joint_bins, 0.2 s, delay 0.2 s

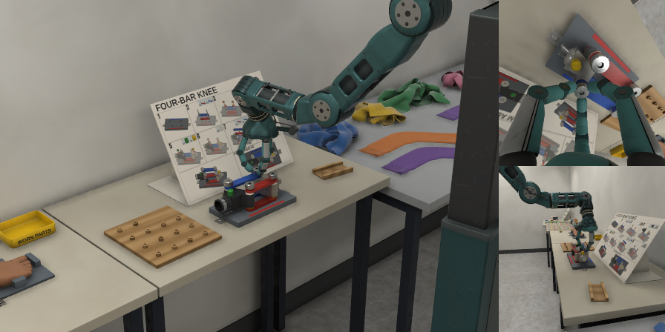R joints 1 32 61 -33 -92 -92, 557 -50 98, 0 12 -99, 0 99 12, 21, tips 0 -19 152, 16 9 152, -17 10 152. Torso joints 832. Base. Camera -677 1552 1052, 56 -71 -42, -79 -62 -1

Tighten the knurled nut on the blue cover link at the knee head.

131 140 105 145 107 188 9 128 128 128 127 127 127 129 128 128 128 128 128 128
